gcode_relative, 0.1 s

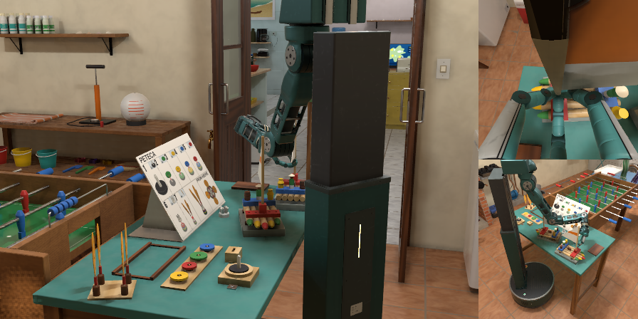R 422 -223 138, -46 -46 -76, -33 88 -34, 3, tips 0 -11 151, 9 5 151, -7 4 150. Base. Camera -1272 1100 668, 82 -52 -23, -54 -84 -1

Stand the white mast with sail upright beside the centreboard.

G91 G1 X0.1 Y0.0 Z-2.6 A0.0 B0.0 C0.0 S0.0
